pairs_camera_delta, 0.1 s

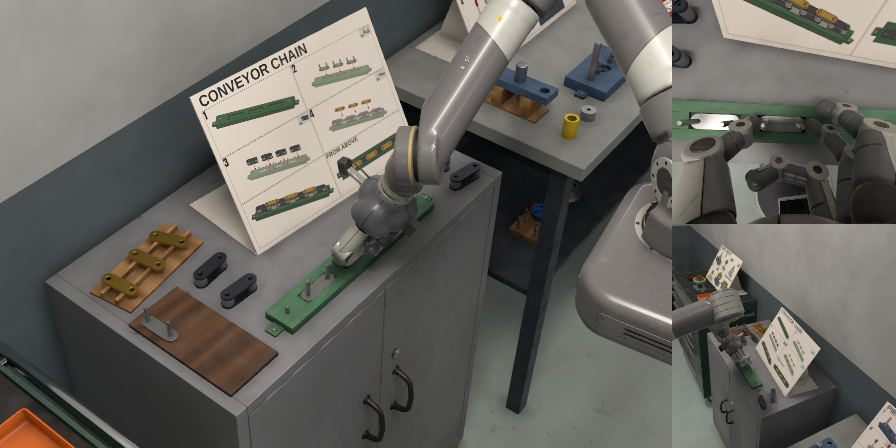R 38 31 1703, -32 48 82, 63 -54 56, 60, tips 0 -44 177, 30 51 178, 0 40 179, -30 -25 119. Base. Camera 1210, 0 -74 -67

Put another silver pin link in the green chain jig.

position x=+0 y=+0 z=+1 grip=+32 thumb thumb_x=+0 thumb_y=-19 thumb_z=-2 index index_x=+0 index_y=+0 index_z=+0 middle middle_x=+0 middle_y=+12 middle_z=+0 ring ring_x=+0 ring_y=+0 ring_z=+1 | base forward=+0 left=+0 turn_left=+0.0
